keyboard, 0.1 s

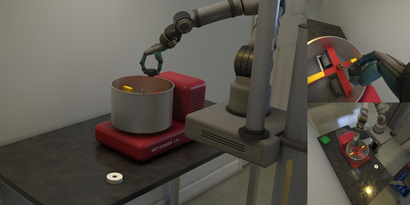R 8 443 1623, 0 100 -1, -94 0 34, 33, tips 13 16 104, 20 62 105, 5 61 105. Base. Camera 731, 1 33 94, 100 -4 0

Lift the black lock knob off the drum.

> d20 r2 w14 e3 x15 thumb 0 1 -1 middle 0 -1 -1
